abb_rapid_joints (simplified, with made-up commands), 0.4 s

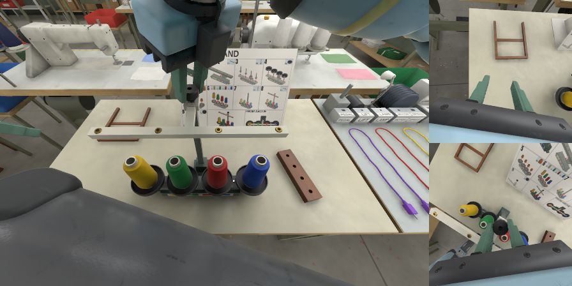R joints 139 -3 -69 88 -83 97 32, 414 129 1075, 14 24 -96, 89 -46 1, 29. L joints 142 126 -84 131 -88 84 8, 300 544 955, 50 2 -87, 4 -100 0, 46. Torso joints 328. Base. Head 17 53. Camera 210 21 1220, 57 17 -80, 29 -96 0
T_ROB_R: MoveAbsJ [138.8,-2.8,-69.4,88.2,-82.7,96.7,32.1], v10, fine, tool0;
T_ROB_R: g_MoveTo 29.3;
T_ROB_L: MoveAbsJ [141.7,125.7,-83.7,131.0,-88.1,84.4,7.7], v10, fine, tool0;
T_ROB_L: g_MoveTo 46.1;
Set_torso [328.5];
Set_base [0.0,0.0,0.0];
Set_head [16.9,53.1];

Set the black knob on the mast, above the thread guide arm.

T_ROB_R: MoveAbsJ [138.7,-2.7,-69.4,88.4,-82.8,96.6,32.2], v10, fine, tool0;
T_ROB_R: g_MoveTo 52.3;
Set_base [0.0,-0.1,0.0];
